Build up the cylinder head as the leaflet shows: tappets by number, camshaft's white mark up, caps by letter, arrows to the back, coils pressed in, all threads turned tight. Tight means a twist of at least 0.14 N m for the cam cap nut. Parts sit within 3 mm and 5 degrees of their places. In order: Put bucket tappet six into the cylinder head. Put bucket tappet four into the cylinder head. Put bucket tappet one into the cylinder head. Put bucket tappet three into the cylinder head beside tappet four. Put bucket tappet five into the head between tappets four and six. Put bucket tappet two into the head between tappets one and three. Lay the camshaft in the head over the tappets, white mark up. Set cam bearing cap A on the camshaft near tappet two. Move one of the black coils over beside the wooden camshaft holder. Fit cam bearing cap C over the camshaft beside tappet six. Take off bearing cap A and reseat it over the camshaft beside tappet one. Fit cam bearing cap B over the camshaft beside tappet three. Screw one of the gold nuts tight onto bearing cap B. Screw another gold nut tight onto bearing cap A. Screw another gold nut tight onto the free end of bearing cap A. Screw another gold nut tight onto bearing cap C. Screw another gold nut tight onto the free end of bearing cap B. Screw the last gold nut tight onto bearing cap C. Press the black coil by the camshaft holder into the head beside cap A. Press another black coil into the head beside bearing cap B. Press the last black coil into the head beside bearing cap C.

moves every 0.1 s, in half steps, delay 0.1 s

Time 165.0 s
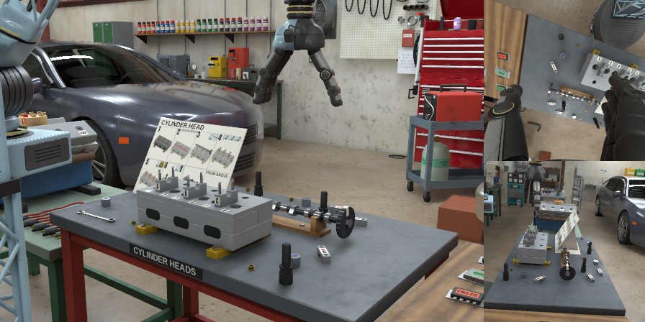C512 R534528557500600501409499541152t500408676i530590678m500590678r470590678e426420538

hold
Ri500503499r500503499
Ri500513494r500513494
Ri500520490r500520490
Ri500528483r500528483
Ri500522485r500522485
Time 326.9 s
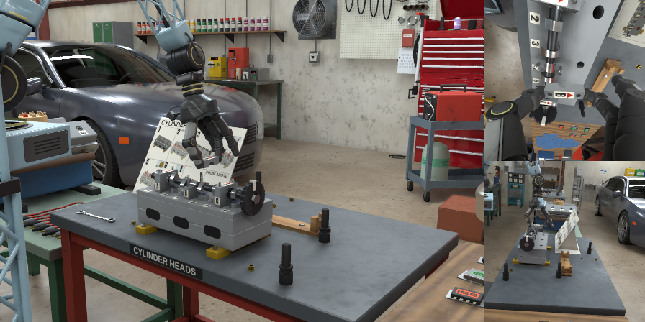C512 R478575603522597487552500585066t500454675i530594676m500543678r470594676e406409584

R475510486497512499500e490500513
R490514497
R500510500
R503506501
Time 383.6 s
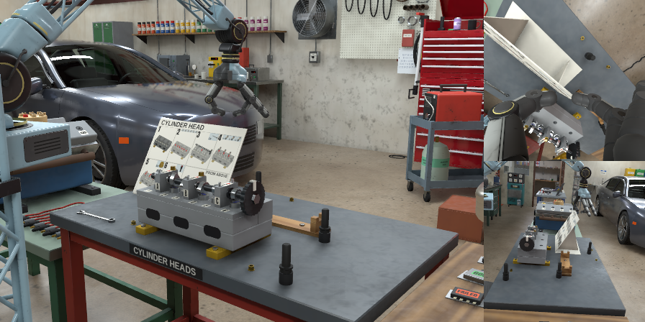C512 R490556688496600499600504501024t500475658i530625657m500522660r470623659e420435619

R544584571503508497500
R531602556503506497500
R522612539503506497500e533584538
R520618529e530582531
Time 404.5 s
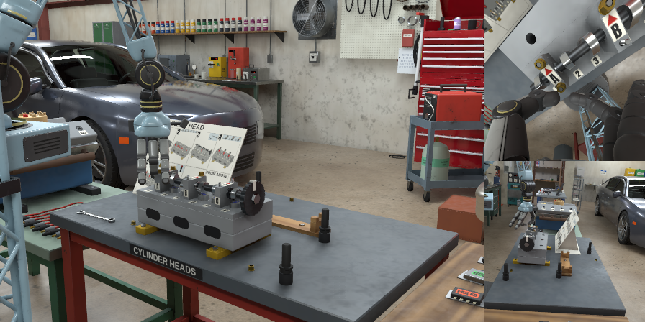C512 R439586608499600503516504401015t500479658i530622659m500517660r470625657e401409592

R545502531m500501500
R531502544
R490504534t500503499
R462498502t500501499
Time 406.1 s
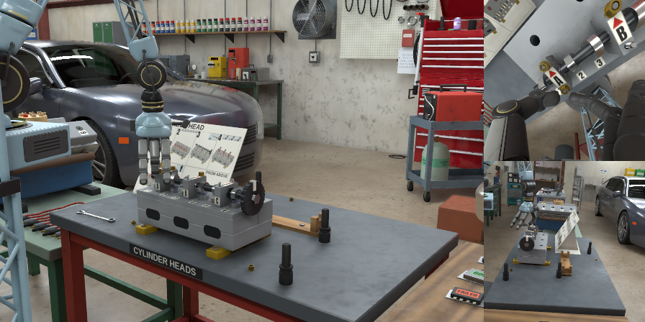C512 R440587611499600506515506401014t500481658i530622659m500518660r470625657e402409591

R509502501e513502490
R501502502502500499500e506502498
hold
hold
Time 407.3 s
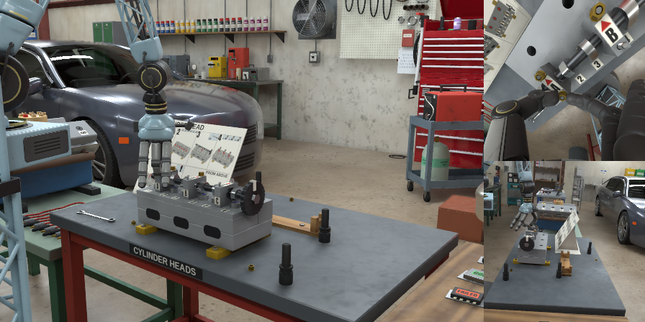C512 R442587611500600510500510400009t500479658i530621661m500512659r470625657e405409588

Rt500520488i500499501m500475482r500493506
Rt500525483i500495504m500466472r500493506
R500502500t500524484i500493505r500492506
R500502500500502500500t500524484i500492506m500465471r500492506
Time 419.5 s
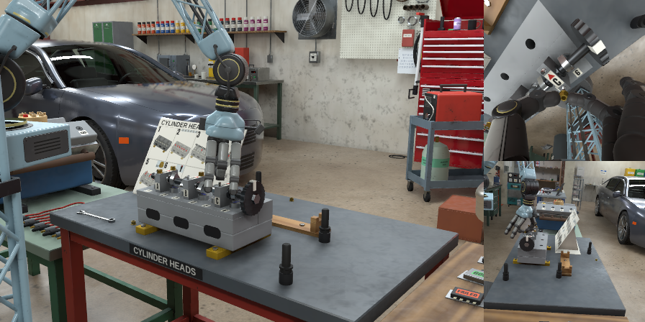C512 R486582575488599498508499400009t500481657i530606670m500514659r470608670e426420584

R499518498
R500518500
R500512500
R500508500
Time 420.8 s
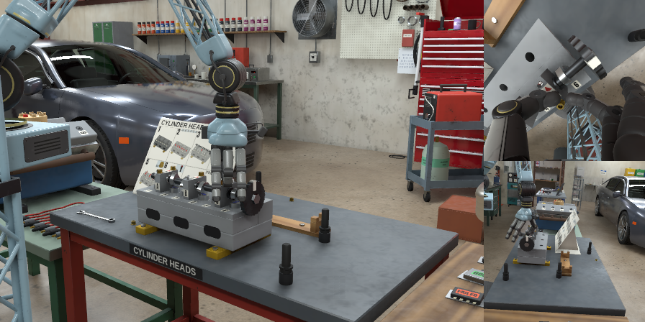C512 R491586574498600502508503400008t500481657i530606670m500513659r470608670e428420581

R445502481i500511493m500498499r500510493
R489500461m500494497
R534500467i500506495m500498500r500505495
R553500498t500500501i500506495r500505496
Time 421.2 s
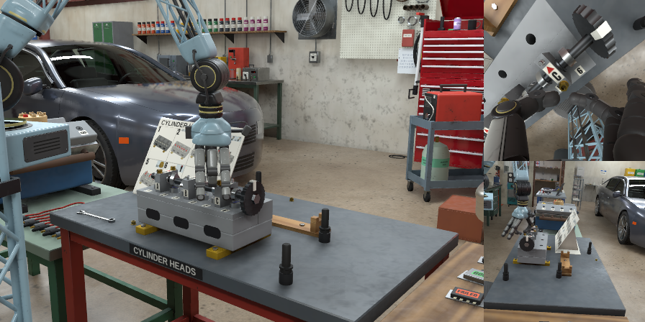C512 R482586574500600503508503400014t500480657i530615665m500518660r470617664e424417578

R562500525r500505496
R534504536r500503497
R471504535i500502498r500504496
R442494506i500502498m500501500
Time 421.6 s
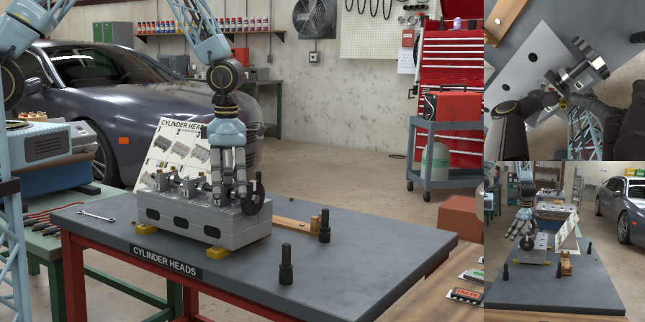C512 R491586575500600503509503400014t500479658i530621660m500517660r470621661e427419581

R446498474i500502498m500496498r500503497
R493502462m500493497
R534500467i500501499m500498499r500501499
R552500496e525516498
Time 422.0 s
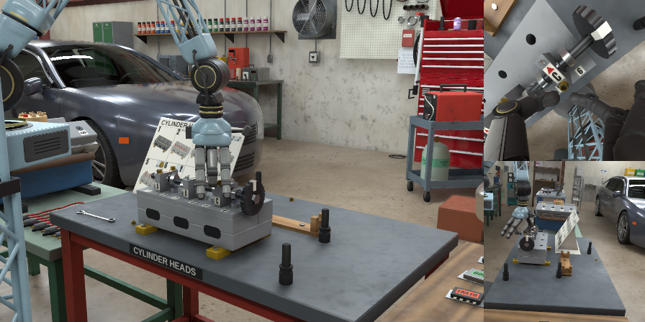C512 R483586573500600503508503400014t500480658i530623658m500518660r470623658e424417578

R559500524
R528504536t500504498i500501500
R469502536t500502499r500501500
R444496505
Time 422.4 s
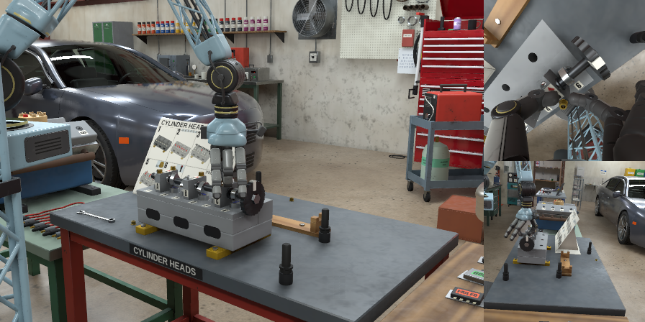C512 R491587576499600503508503400014t500480658i530624657m500517660r470624657e427419580

R448500473
R492502460m500492497
R533498465m500498499
R553498498
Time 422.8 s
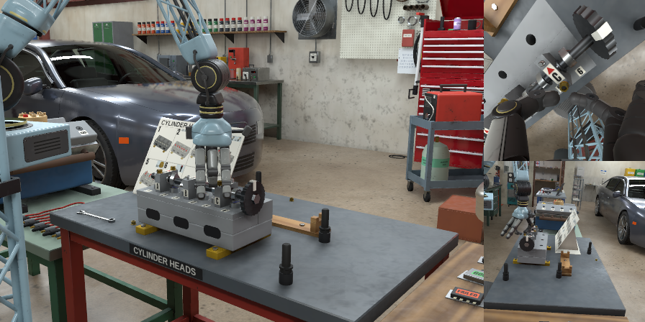C512 R483586573500600503508503400014t500480658i530625657m500518660r470625657e424417578

R560500525m500501501
R532504537
R469502534
R443494504
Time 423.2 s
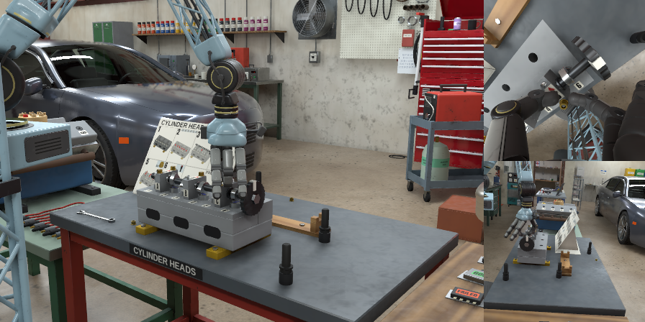C512 R491587576499600503508503400015t500480658i530625657m500518660r470625657e427420581

R448500473m500495498
R493502462m500493497
R534500467m500498499
R552500496
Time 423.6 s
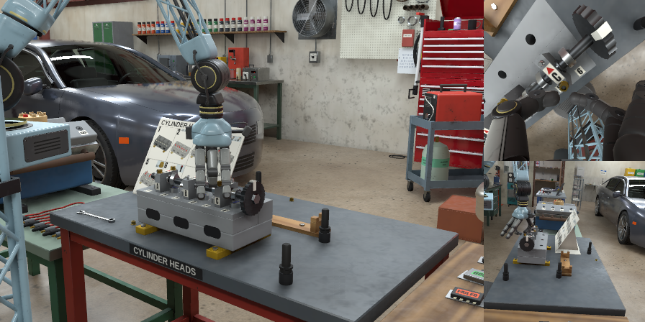C512 R483586573500600503508503400014t500480658i530625657m500518660r470625657e424417578

R560500525
R532502537
R469502536
R443496504e477480490
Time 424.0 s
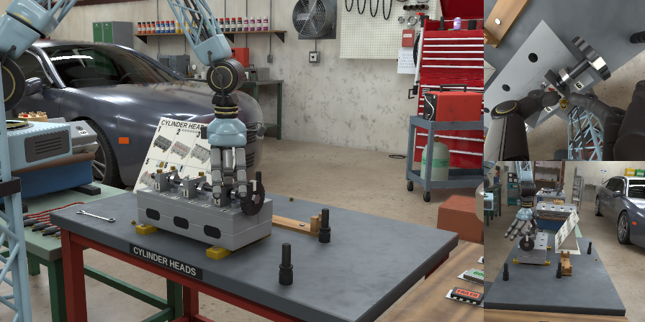C512 R491587576499600503508503400014t500479658i530625657m500517660r470625657e427420581

R441502472
R491500461m500492497
R534500467m500498499
R553500498
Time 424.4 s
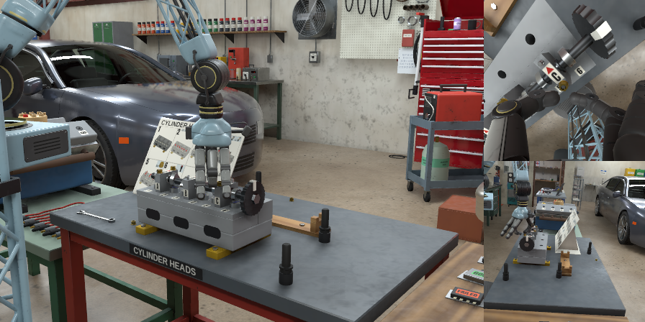C512 R483586573500600503508503400014t500480658i530625657m500518660r470625657e424417578

R560500525
R539502538
R473504535
R448494506
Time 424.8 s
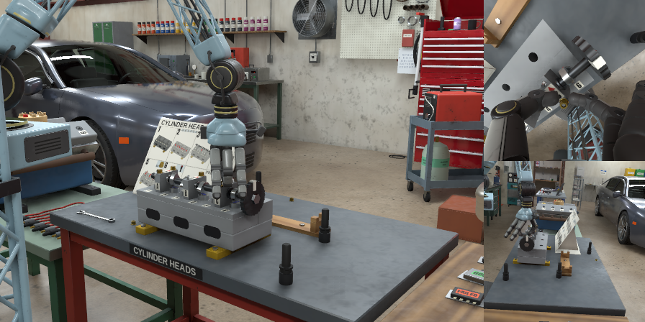C512 R491587576499600503508503400014t500480658i530625657m500517660r470625657e427419580

R449500475
R477500479m500492497
Rm500497499
R500500500m500499500
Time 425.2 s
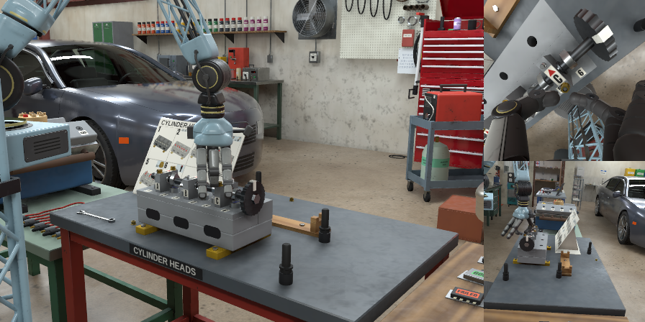C512 R483586575500600504508504400014t500480658i530625657m500518660r470625657e424417579

hold
R501500497m500501500
hold
hold
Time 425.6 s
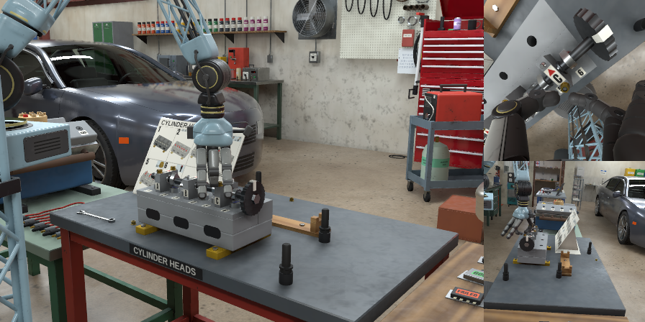C512 R483586575500600503508503400013t500480658i530625657m500517660r470625657e424417579

hold
R517500482
R534500471
R545502493
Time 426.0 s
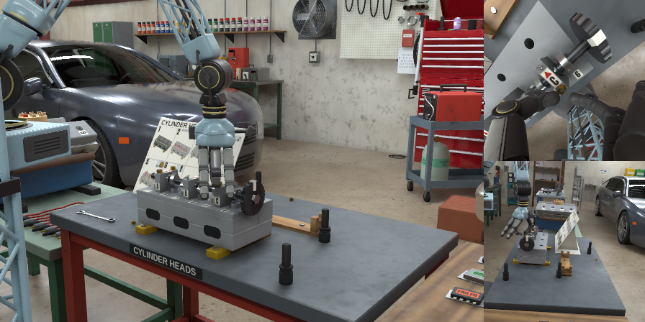C512 R485586573499600503508503400017t500478659i530625657m500518660r470625657e425417578

R548502522
R509506537t500507498
R465500536t500503499
R445498503t500501500
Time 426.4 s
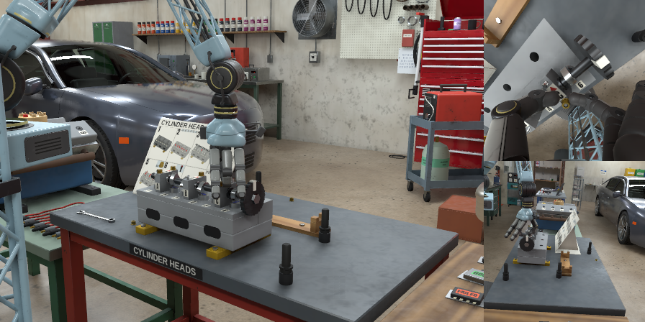C512 R490587577499600503508503400015t500480658i530625657m500519660r470625657e428420581

R448500473m500495498
R491500463m500493498
R534500467m500498499
R553500498m500499500
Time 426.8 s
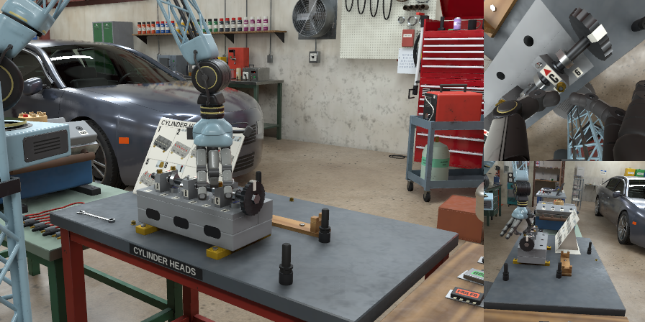C512 R484586572500600504508504400015t500479659i530625657m500517660r470625657e424417578

R557500522e520518513
R514504533t500506497
R467500535t500502499
R445498507
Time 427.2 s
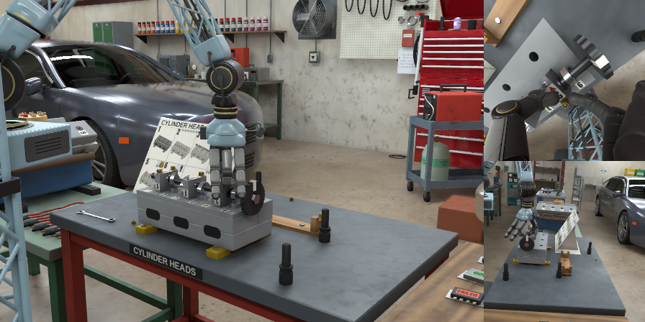C512 R491587576499600503508503400014t500480658i530625657m500517660r470625657e428420580

R444502473
R491500461m500493497
R533500465m500498499
R546500496
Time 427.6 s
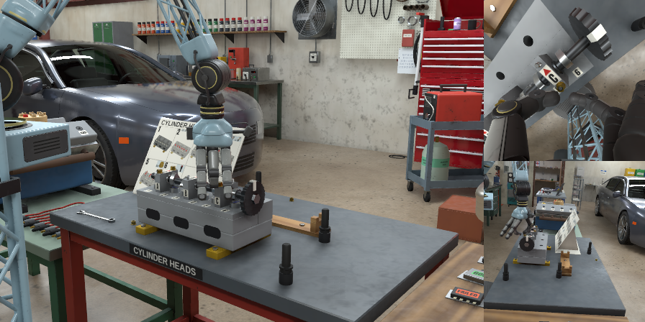C512 R483586573500600503508503400014t500480658i530625657m500518660r470625657e425417578

R546500522
R512504536t500506497
R476500536t500503499
R455498505
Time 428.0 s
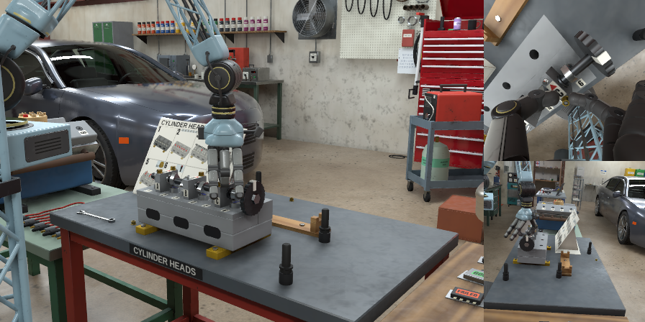C512 R489587576499600503508503400014t500479658i530625657m500517660r470625657e427419580

R453502474
R491500463m500493497
R531500466t500499500m500498499
R544500497
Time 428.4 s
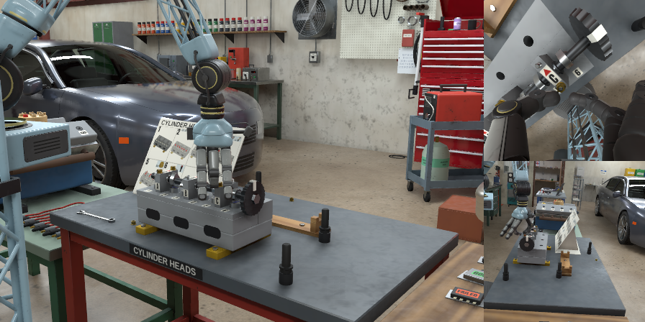C512 R484586572500600504508504400014t500480658i530625657m500517660r470625657e425417578

R548500524t500501500
R535502540t500502500
R486506536
R454496504
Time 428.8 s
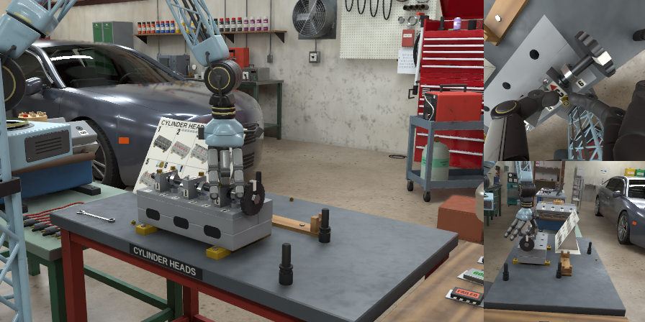C512 R489587577500600503508503400016t500479658i530625657m500519660r470625657e427419581

R444500473m500496499
R487500462m500493498
R531500466m500498499
R546500496
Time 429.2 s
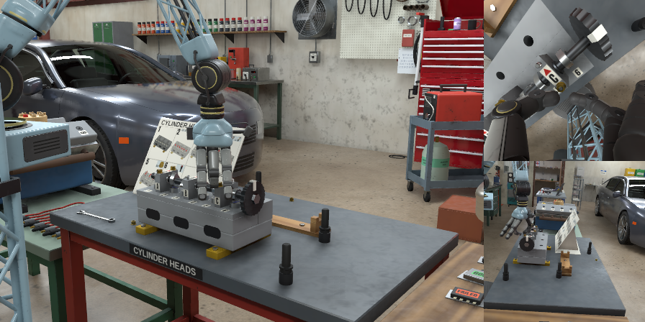C512 R484586572500600504508504400015t500479658i530625657m500517660r470625657e425417578

R548500524e516514513
R536502541t500502500e503508518
R521498541
R473504509t500499501m500500501
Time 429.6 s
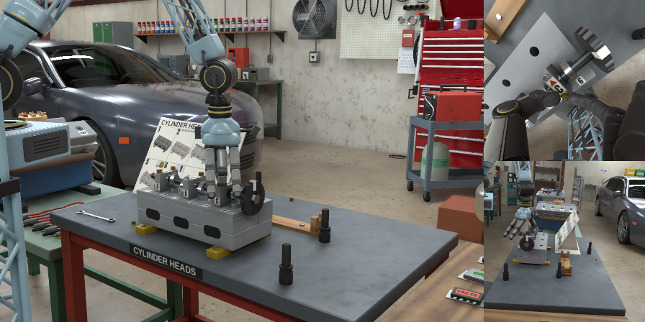C512 R488587577500600503509503400015t500481658i530625657m500520660r470625657e426418579

R462498481t500499500
R475500480m500493498
Rm500497499
R501500502m500500499
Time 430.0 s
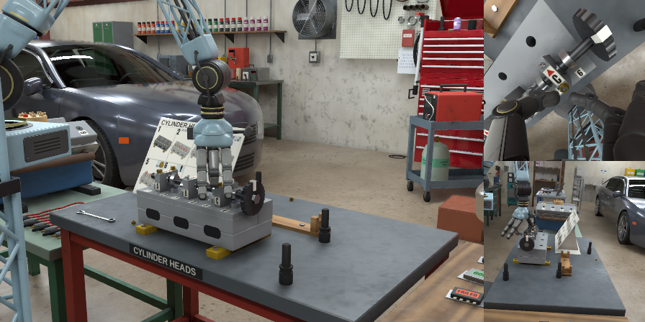C512 R483587574500600504508504400013t500481658i530625657m500517660r470625657e425417578

hold
R501500497m500501500
hold
hold
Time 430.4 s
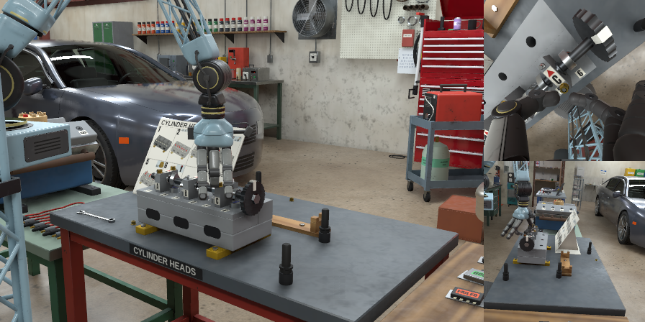C512 R483587574500600503508503400014t500480658i530625657m500518660r470625657e425417578

hold
R515500483
R532498472
R543498493
R548500522t500506498
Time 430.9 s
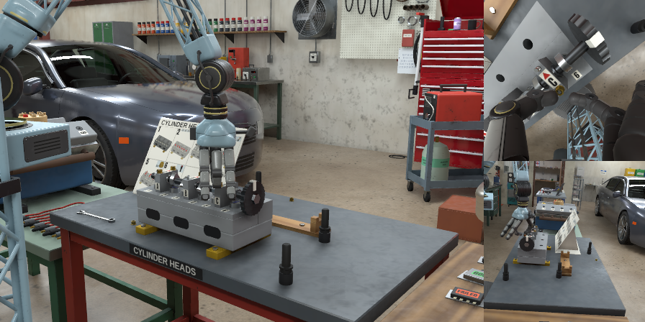C512 R485586572499600504509504400019t500475660i530625657m500518660r470625657e426418577

R511506537t500507498
R465502536t500503499
R443498504
R440502470t500499500
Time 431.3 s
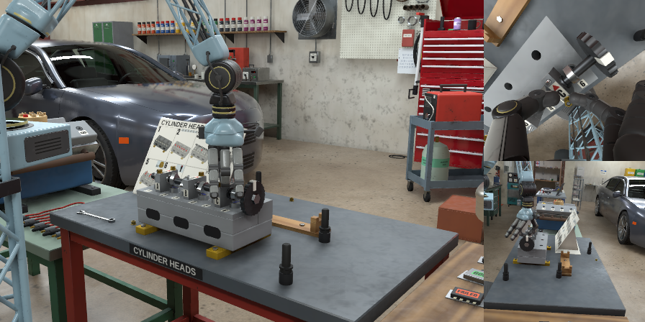C512 R489586578501600503508503400017t500481658i530625657m500521662r470625657e426419581

R459504458m500495497
R525496466m500497499
R548502496m500499500
R547500524t500502500
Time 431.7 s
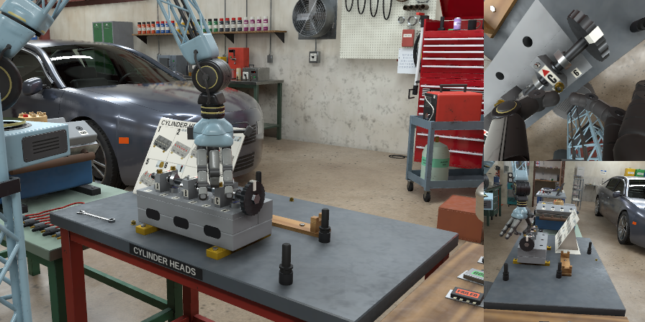C512 R484586572499600504509504400016t500478658i530625657m500517660r470625657e426417577

R532500537t500504499
R482504535
R454498504t500501500
R444502473
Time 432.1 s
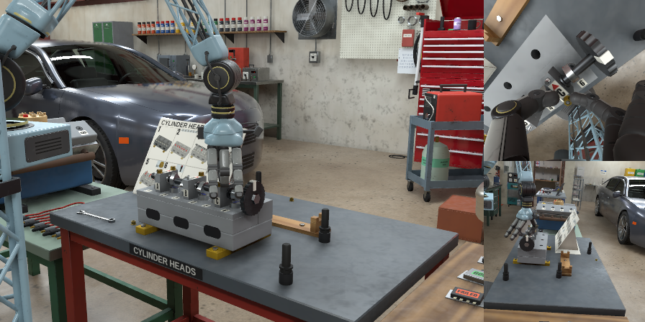C512 R489586578500600503508503400019t500480658i530625657m500522662r470625657e426419581

R470502458m500493497
R529498465
R549502498m500499500
R548500524
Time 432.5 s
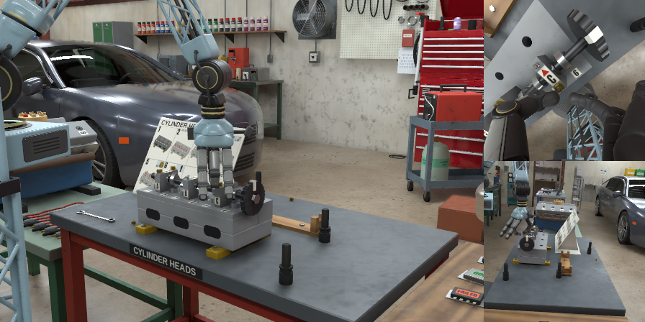C512 R484587572499600504509504400015t500478658i530625657m500517660r470625657e426417577

R532500537m500501500
R482504535t500502499
R453496506
R444502473m500495498e486482471
